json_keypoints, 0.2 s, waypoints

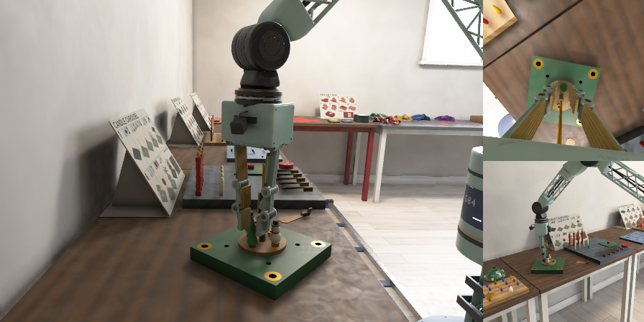R 861 350 99, 0 -1 -100, 78 -63 0, 34. Camera 917 1035 381, -4 -97 -22, -100 3 3
{"arm": {"points": [861.3, 350.7, 218.6, 840.6, 366.9, 98.4, 882.3, 333.3, 98.7]}}

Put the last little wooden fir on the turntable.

{"arm": {"points": [861.7, 350.9, 248.6, 840.7, 366.9, 128.5, 882.3, 333.3, 128.6]}}
